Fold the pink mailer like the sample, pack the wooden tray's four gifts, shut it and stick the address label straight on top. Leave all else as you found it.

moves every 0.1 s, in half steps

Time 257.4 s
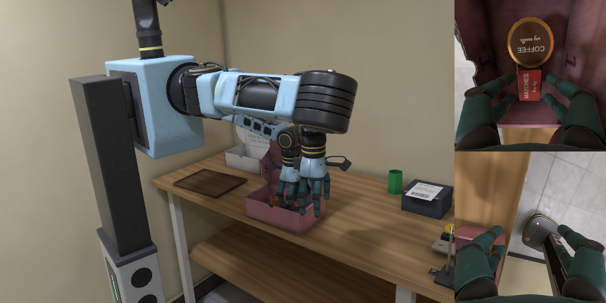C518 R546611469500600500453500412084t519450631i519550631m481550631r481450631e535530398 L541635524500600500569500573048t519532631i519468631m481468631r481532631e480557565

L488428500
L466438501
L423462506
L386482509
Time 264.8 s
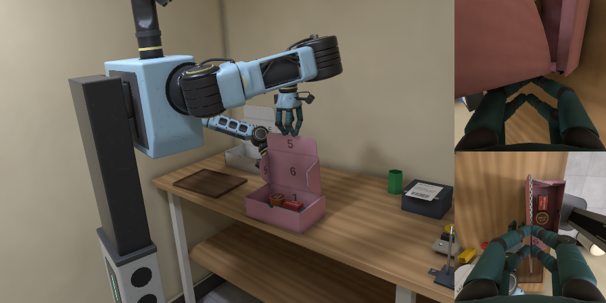C518 R542581539500600500432500427000t519496631i519506630m481506630r481495631e549518464 L541640561536578449443562554000t519508631i519495631m481487630r481501629e451565594

R470514466t500506498i500493498 L497500495
R472518468 L497500495e502494502
R472520468m500493497 L497500495t500498499
R470530468 L497498495
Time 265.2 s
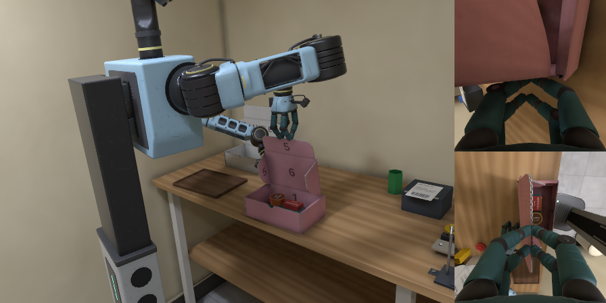C518 R538582534501600500432501427000t519497631i519507631m481506630r481494631e551518460 L540640561536578449443562554000t519508631i519495631m481487630r481501629e451564594

R470546466 L497500495
R476562470e504516488 L496500497
R484574482e502522498 L496500497
R497580495m500492497r500503498e501528508
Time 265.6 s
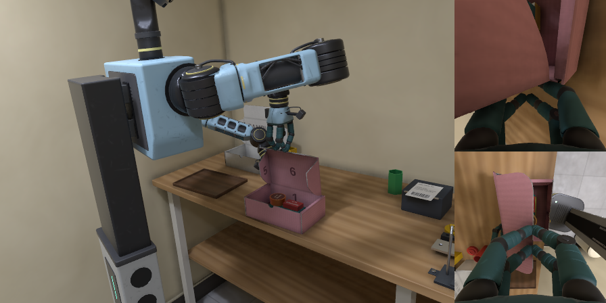C518 R534591530500600500432500427000t518498630i519507631m481507630r481497630e551520458 L540640560536578449442562554000t519508631i519495631m481487630r481501629e451564595

R507584507t500504498i500491496m500492497r500505498e500540518 L498498498
R509556507i500489495m500491496r500507497 L497498495i500503498
R504500503t500505497i500488494m500490495r500509496
R505440505t500507496i500486493m500488494r500510495
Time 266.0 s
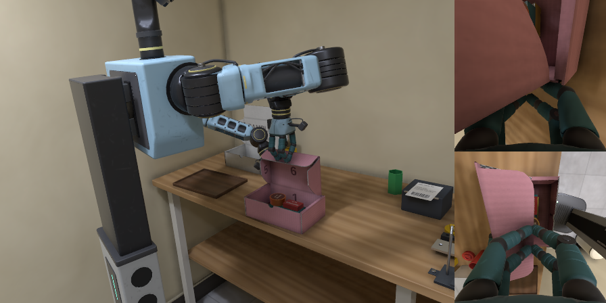C518 R535598531500600500432500427000t518497630i519508631m481507631r481496630e551524459 L539640560536578449442562554000t519508630i519495630m481487630r481501629e450564595

R514398516t500508496i500485493m500486494r500511494
R515390522505500497500t500509496i500484492m500485493r500513494
R506406517507500495500t500510495i500483491m500484492r500514493 Lt500499499
R497434508507500493500i500481491m500483491r500515492
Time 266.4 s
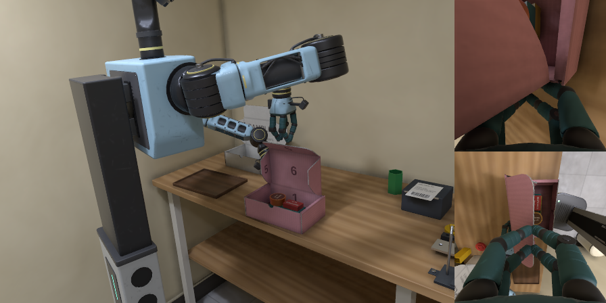C518 R537582535502600502432503427000t518497630i519508631m481507631r481496630e551518459 L539640560536578449442562554000t519508630i519495630m481487630r481501629e450564595

R494464499505500495500t500511494i500480490m500482490r500516491
Rt500512494i500479489m500481490r500517490
Rt500513493i500478488m500480489r500518489 Lt500499501i500499501m500502501r500503502
Ri500477487m500479488r500519489 Lm500503501
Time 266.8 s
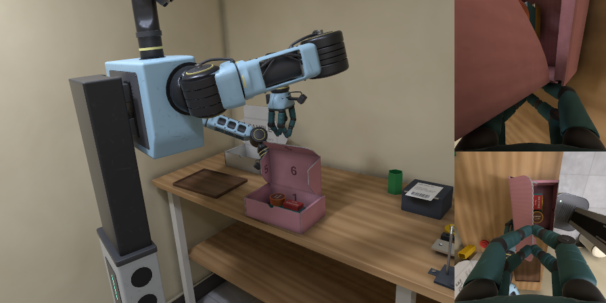C518 R537579535504600504432505427000t518497630i519507631m481507631r481496630e551516458 L539640560536578449442562554000t519508631i519494631m481487631r481502630e450564595

Rt500508496i500486493m500487493r500511494
R499500504t500503498i500492496m500493496r500505497 Lt500498500i500501500m500505500
R505506525500500502500t500494500i500501498m500502499r500495500 Lt500498500m500505500r500501500
R511512550498500502500t500478502i500519501m500520501r500478502 Lt500498500m500506500
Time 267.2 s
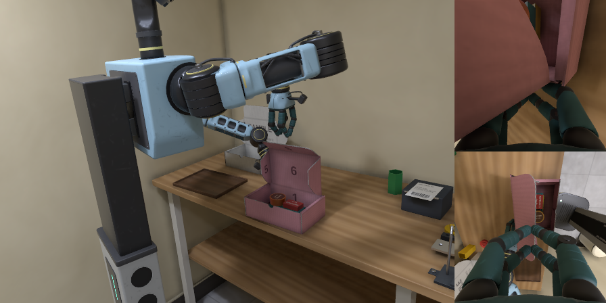C518 R537579537503600503432505427000t518493630i519509631m481508630r481493630e550516459 L539640560536578449442562554000t519507631i519493632m481490632r481505632e450564595

R519518581495500503500t500468501i500531500m500531501r500468501 Lt500500499i500501499m500504499r500499499
R525522600495500503500i500529500m500529500r500470500 Lt500492496i500513494m500513494r500487494
R524526602495500503500t500483499i500518499m500518499r500482499 Lt500484491i500524486m500523486r500476485
R520532590497500504500t500493499i500507499 Lt500483491i500525485m500525485r500474484
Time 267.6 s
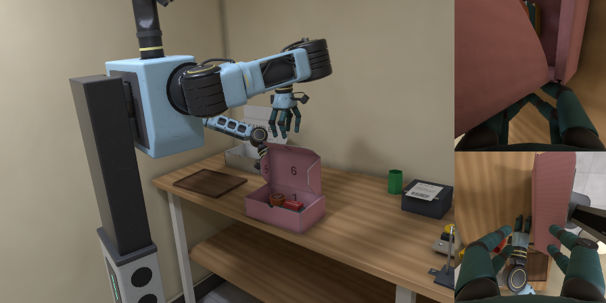C518 R542583552500600500432500427059t518463632i519538631m481538631r481463631e546519474 L539640560536578449442562554000t519505630i519495631m481493631r481503631e450564595

R511548552m500502500 Lt500491495i500515492m500515492r500485491
R498560514 Lt500498499i500505497m500504497r500495497
R477556473500500500500 Lt500500499i500503498m500502498r500497498
R459542448495500503500t500501500i500499500m500499500r500501500 Li500503498r500497498
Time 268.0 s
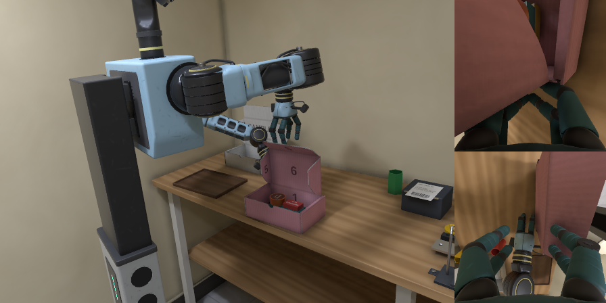C518 R541592555499600499432499427062t518461631i519539631m481539631r481461631e543525480 L539640560536578449443562554000t519507630i519494631m481491631r481504631e450564595

R446532436493500507500 Lt500499499i500503498m500503498
R442530436491500509500 Lr500497498
R446536440491500509500
R447544442488500511500m500501500
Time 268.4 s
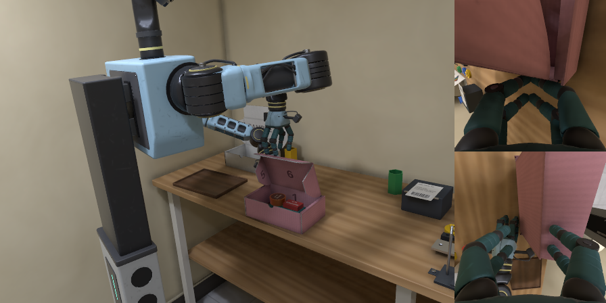C518 R533597546496600495432493427060t518462631i519537631m481537631r481462631e546526474 L539640560536578449442562554000t519507630i519494630m481491630r481504630e450564595

R449548443488500511500i500501500e509514481 Li500503499m500503499
R447548442491500509500m500502500e508514483
R449548445493500507500e506518485
R451550445
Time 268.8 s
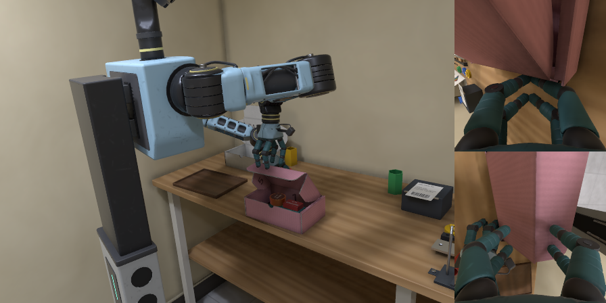C518 R524605537491599490433486427060t518462631i519538631m481537631r481462631e548529471 L539640560536578449442562554000t519507630i519494630m481491630r481504630e450564595

R458548450505500495500m500502500
R463544457519500482500
R477542473530500472500m500502500
R489542488534500470500
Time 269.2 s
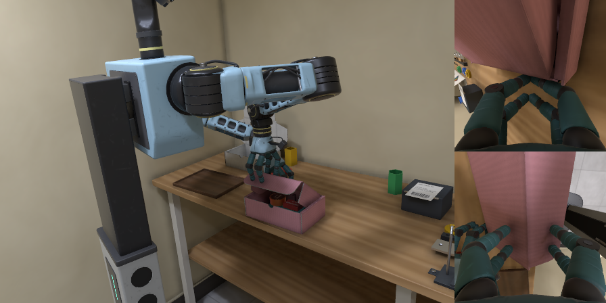C518 R518613530500600499432500427060t518462631i519538631m481539631r481462631e549530467 L539640560536578449442562554000t519507630i519494630m481491630r481504630e450564595

R503544506530498474500
R512542516523498481500
R512530516514500488500m500499501 Lt500498500
hold
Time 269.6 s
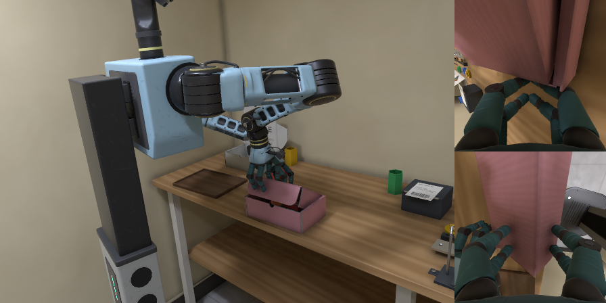C518 R520619532510599511433515427063t518462631i519540631m481541631r481462631e549532466 L539640560536578449442562554000t519507630i519494630m481491630r481504630e450564595

Rm500498501 Lt500492497i500512494m500512495r500488494
R500502500i500497501m500497500 Lt500491496i500514493m500514494r500486493
Ri500496501m500496500 Lt500491496i500514493
Ri500495501
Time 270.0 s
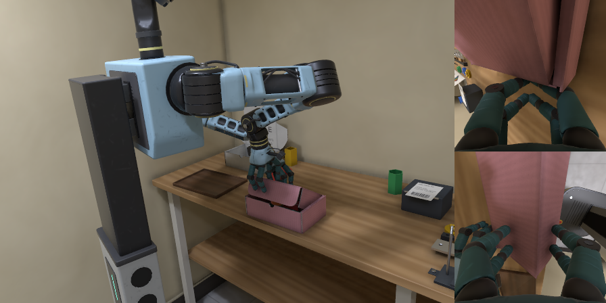C518 R520620532511599512433516428063t518462631i519540631m481540631r481462631e549532467 L539640560536578449442562554000t519506630i519495630m481492630r481503630e450564595

R507504507495500503500i500495500m500495500
R519508521486500512500i500495500 Li500514494m500514494
R523514525486502514500
R516522518495502505500i500495500m500495500 Lt500488495i500518491m500517492r500483491
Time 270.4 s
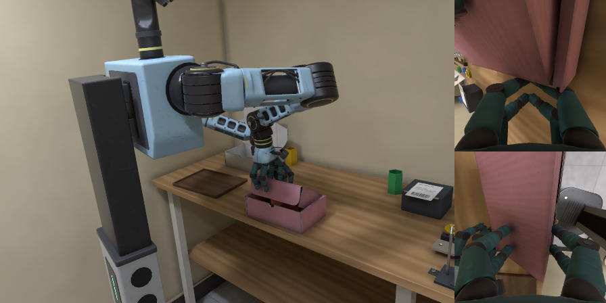C518 R522621535506600506432508427062t518462631i519540631m481540631r481462631e548534469 L539640560536578449442562554000t519506630i519495631m481493630r481504630e450564595

R503528505511500491500m500495499 Lt500486494i500521489m500520490r500480489
R493534491523500479500i500494499m500494499 Lt500484492i500523486m500523487r500477486
R489532488e500504498 Lt500483491i500526484m500525485r500475484
R493524491502500498500i500492499e497504506 Lt500481489i500529481m500528482r500472481
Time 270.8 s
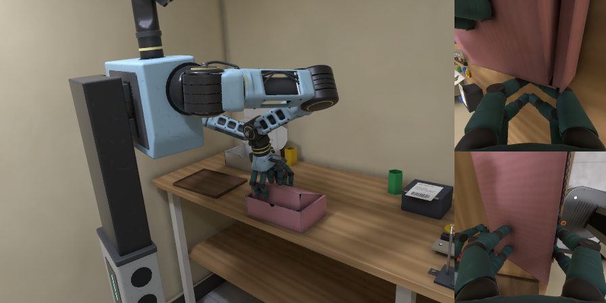C518 R522626534514598514433520428062t518462631i519539631m481539631r481462631e548536469 L540640560537578450442562554000t518505630i519495631m481493630r481503630e450564595

R498516498484500516500m500493500 Li500530480m500529481r500471480
R500514500472500525500i500493500 Lt500480489
R498516498472500527500m500493500
R495520495472500527500i500492500
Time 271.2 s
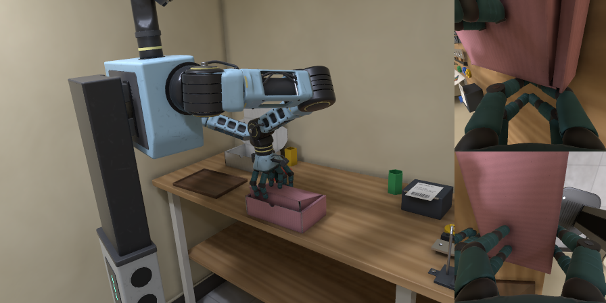C518 R521628534503600503432504427065t518460631i519541631m481541631r481460630e547536471 L540640560537578450443562554000t518505630i519495631m481493630r481503630e451564595

R495522495477500523500i500494500m500494500r500503501
R495520495t500507500i500489499m500489499r500510500
R498514498488500513500t500515499i500479497m500479497r500522498
Rt500513499
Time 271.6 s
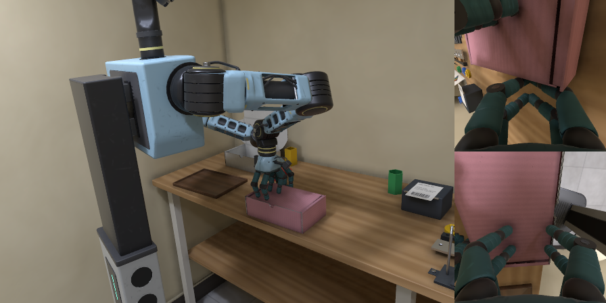C518 R521630534495600495432493427044t518468630i519528630m481528630r481472630e546539472 L540640560536578449442562554000t518505630i519495631m481493630r481503630e450564595

Rt500509499i500487498m500487498r500514498 Lt500486493i500523487m500522488r500479488
Rt500490501i500512501m500512501r500487501 Lt500484492i500525485m500524486r500477486
Ri500515502r500484502 Lt500490495i500517491m500516492r500484492
Rt500489501m500515502r500485502 Lt500491496i500515493m500514494r500486493
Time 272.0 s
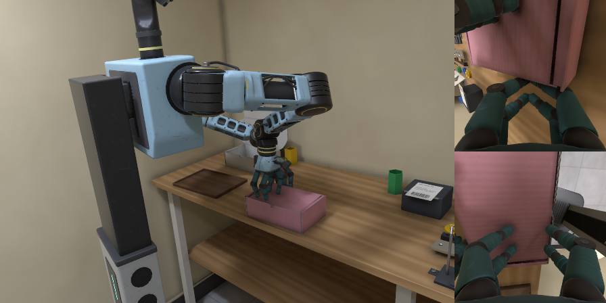C518 R520630533494600494432491427052t518465631i519533631m481533630r481467631e546540473 L539640560536578449443562554000t518505631i519495631m481493631r481503631e450564595

Rt500493501
Rt500494500r500496500 Lm500514493
R500498500t500504500i500494500m500493500r500506500 L500496500i500515492m500514493r500486493
R497478504t500512500i500488500m500488500r500512500 L502486512t500497498i500507495m500507496r500494496
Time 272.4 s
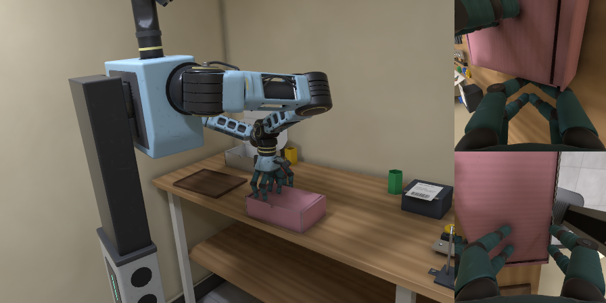C518 R520630533494600494432491427054t518464631i519535631m481535631r481466631e546539473 L539640560536578449442562554000t518506631i519495631m481492631r481503631e450564595

R497456504i500488500m500488500 L506472527t500509500i500493499m500495499r500508499
R504440488500498500500t500512500i500488500m500488500r500512500 L501450540t500516500i500484500m500486500r500518500
R515438462500492498500t500504499i500493499m500493499r500507499 L490432547t500516501i500483501m500485501r500518501
R534444428502484498500t500512496i500481494m500481494r500519494 L473412549m500489501
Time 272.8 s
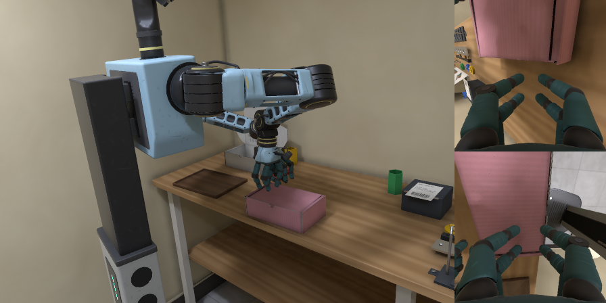C518 R522621531495600494433492426029t518477630i519522631m481522631r481479631e548535470 L539632567536578449442562554024t518521631i519481631m481480631r481519631e449561598

R550454400504478499500t500502499i500497499m500496499r500503499 L456402542502500500500
R558458385504474499500t500509498i500488496m500487496r500512496 L438414526513498508500e443438551
R558460383502474498500t500499503i500505503m500505503r500495503 L424434508524498517500
R558458385502474498500t500503500i500494499m500494499r500506499e507460374 L420458491531498522500e476458525
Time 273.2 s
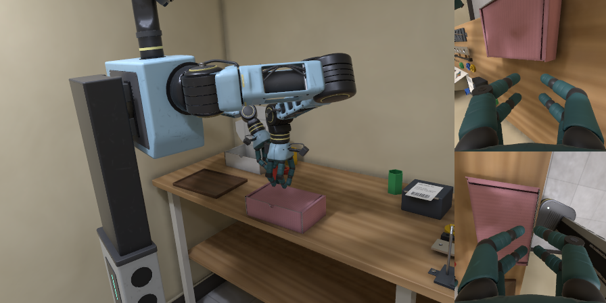C518 R531614513497600496444495417015t518484630i519514629m481514629r481487629e553528451 L529619571533584457439554558030t518523631i519477631m481477631r481523631e439552606

R556458386502474498500t500497502i500506503m500507503r500493503 L425474486533498525500e483454520
R556458386502474498500 L429482484533498525500
R556458386502474498500t500497501 L431482485533498525500
R556458386500474498500 L429482484533498525500
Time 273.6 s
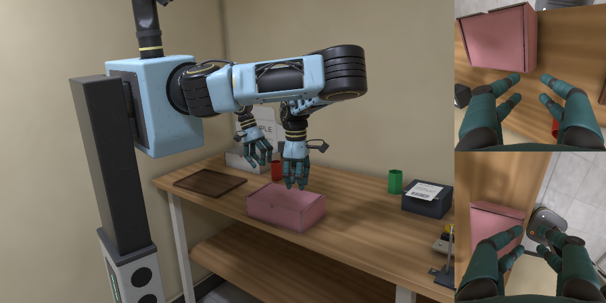C518 R541607495498600498457497410021t518481631i519518631m481518631r481482631e551523428 L518615570522594474432534565031t518523631i519477631m481477631r481523631e436545610

R558458387502474498500m500501500 L429480486533496523500
R558458383502472498500 L427480486533496523500
R558458383502472498500 L427482488533496523500
R550462400501476496500 L433482487531498522500
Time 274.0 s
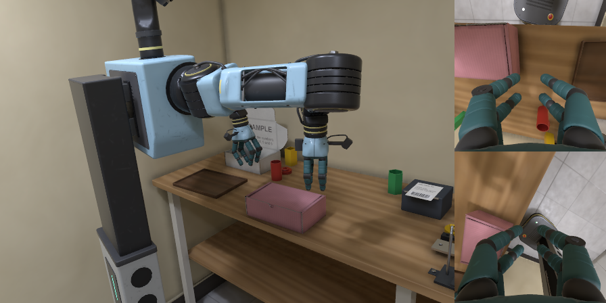C518 R550600476499600500472500404022t518481631i519519631m481519631r481481631e540524405 L506612568510599492428513568031t518523631i519477631m481477631r481523631e436541611

R539472423500482498500 L443486490528498520500
R523484453 L462490495518498515500
hold
hold
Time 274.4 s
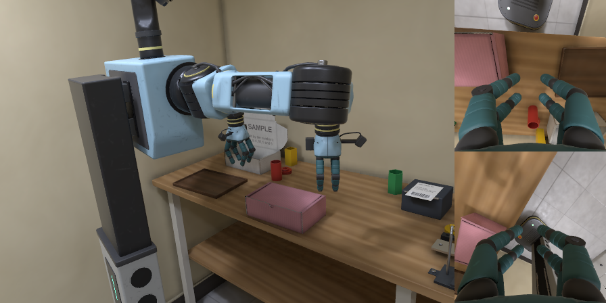C518 R555597468499600501477500403022t518481631i519519631m481519631r481481631e533526396 L500611567503600502427501568031t518523631i519477631m481477631r481523631e438540610

L496500499
hold
hold
hold
hold
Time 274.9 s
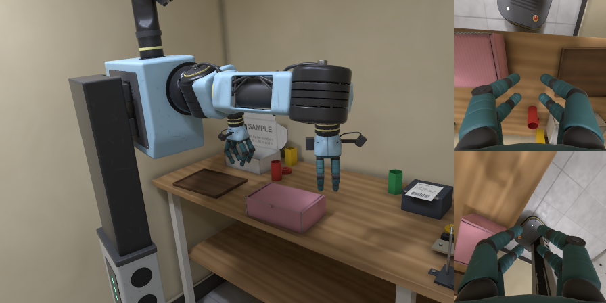C518 R555597468500600500477500403022t518481631i519519631m481519631r481481631e533526396 L500611567502600502427500568031t518523631i519477631m481477631r481523631e438540610

R498498502 L496500499
hold
hold
L498500500
L498500500
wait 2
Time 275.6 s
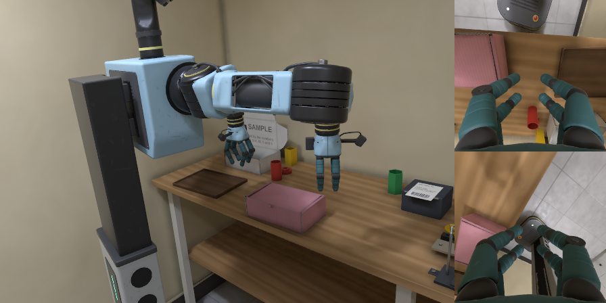C518 R555597468500600500477500403022t518481631i519519631m481519631r481481631e533526396 L500611567502600502427500568031t518523631i519477631m481477631r481523631e438540610

B500498501
B498490506
B496479512
B494468518
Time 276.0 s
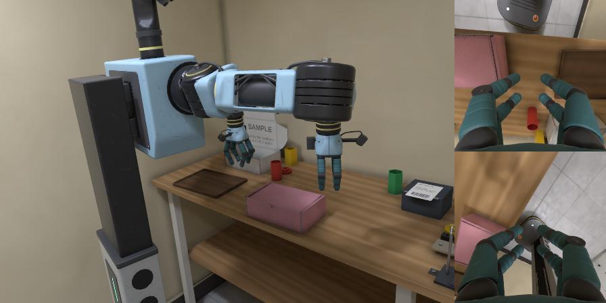C518 R556597468500600499479499402022t518481631i519519631m481519631r481481631e536526394 L499611566503600502426501567031t518523631i519477631m481477631r481523631e437540606

B493458523
B491450528
B490444532
B490440534
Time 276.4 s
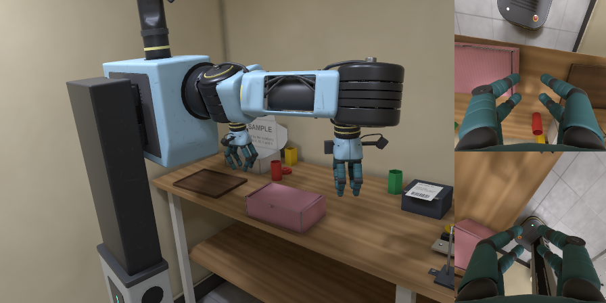C518 R565597457500600500487500401022t518481631i519519631m481519631r481481631e550526383 L501611550502600502421500561031t518523631i519477631m481477631r481523631e436540587

B490438535
B490438535
B490440534
B490443532
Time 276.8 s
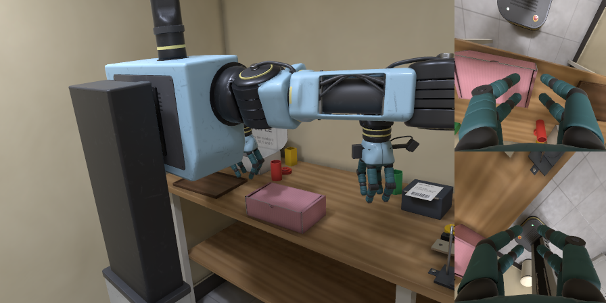C518 R578597446499600500497500400022t518481631i519519631m481519631r481481631e571526372 L505611532502600503415500552031t518523631i519477631m481477631r481523631e436540563

B491450529
B493458524
B494468518
L495502505500500500500 B496478513
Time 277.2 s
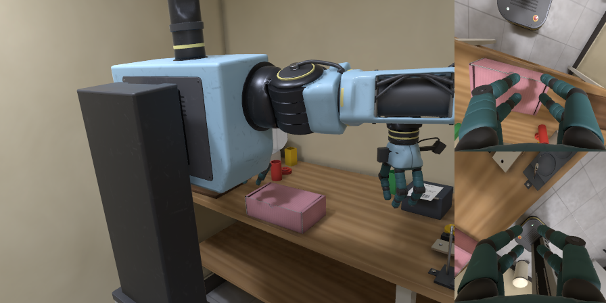C518 R589597439499600500504500400022t518481631i519519631m481519631r481481631e587526365 L509611519502600503411500546031t518523631i519477631m481477631r481523631e438540545

B498489507
R494496501500500498500 L494500501
hold
R496498499
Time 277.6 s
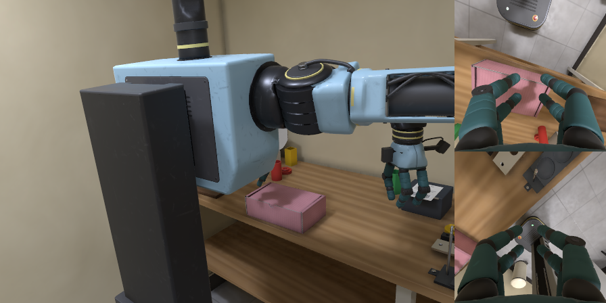C518 R590597439500600500505500400022t518481631i519519631m481519631r481481631e589526364 L509611518501600503411500545031t518523631i519477631m481477631r481523631e438540543

hold
hold
hold
hold
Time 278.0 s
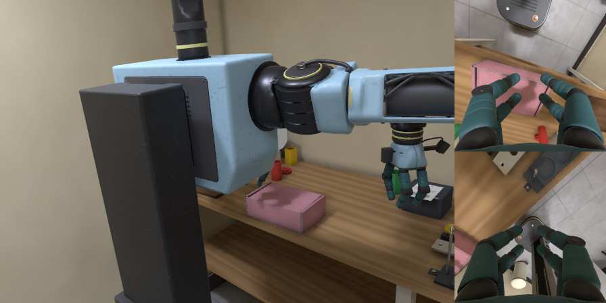C518 R590597438500600500505500400022t518481631i519519631m481519631r481481631e589526363 L509611518501600503411500545031t518523631i519477631m481477631r481523631e438540543

hold
hold
R495500503502500500500
R490502513507496505500
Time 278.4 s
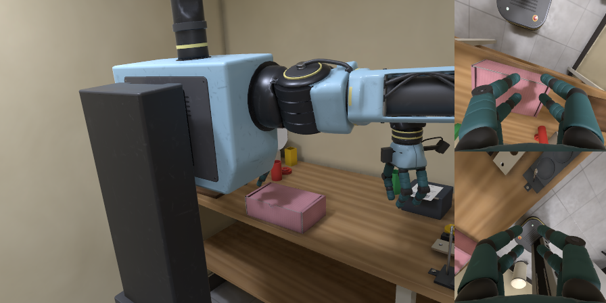C518 R589597439500600500505500400022t518481631i519519631m481519631r481481631e589526363 L509611518501600503411500545031t518523631i519477631m481477631r481523631e438540543

R480506532515492512500
R466510558526488520500
R454512585539486525500
R443508611554484532500
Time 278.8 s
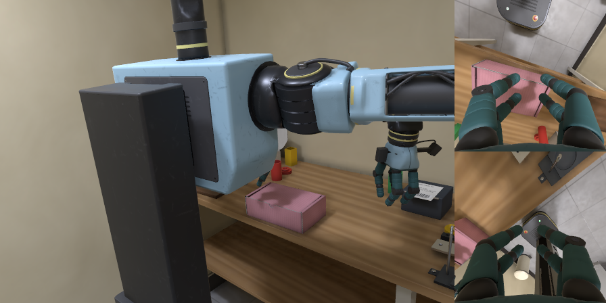C518 R585599447491599512510513401022t518481631i519519631m481519631r481481631e590526366 L509611518501600503411500545031t518523631i519477631m481477631r481523631e438540543

R438498633568486535500
R441484651580492535500
R456468664588500532500
R477454670595514527500
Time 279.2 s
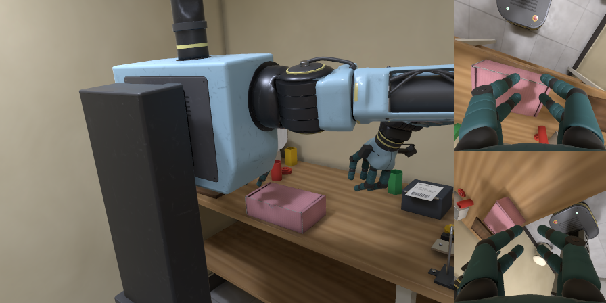C518 R575597471471583548510552415022t518481631i519519631m481519631r481481631e593528372 L509611518501600503411500545031t518523631i519477631m481477631r481523631e438540543

R505446668598528519500
R542444655595546511500
R577450630587562502500e508548547
R608464599575576494500
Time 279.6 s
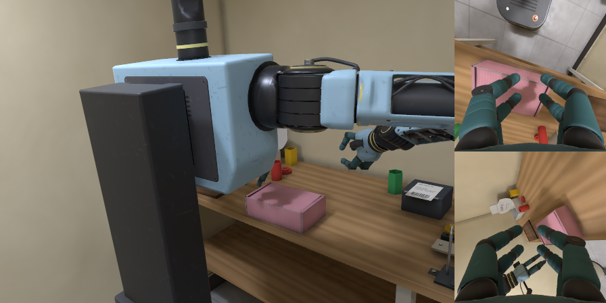C518 R579588499479544587491588453022t518481631i519519631m481519631r481481631e595534380 L509611518501600503411500545031t518523631i519477631m481477631r481523631e438540543

R631486562558586488500e502550547
R640510527541592483500e497558538
R638530493525594481500e495554538
R626546467511590481500e491554533
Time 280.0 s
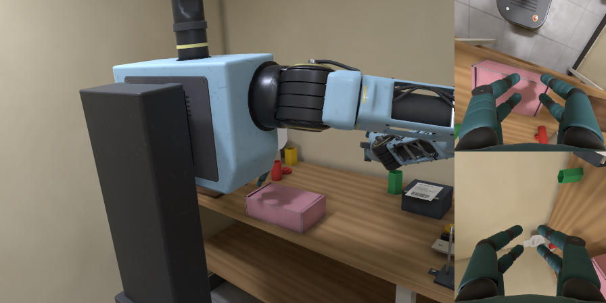C518 R602587507526518595484598486022t518481631i519519631m481519631r481481631e595542386 L509611518501600503411500545031t518523631i519477631m481477631r481523631e438540543

R606552448498582484500e490548527
R583552441492570487500
R560546444489556490500
R538534457491540493500
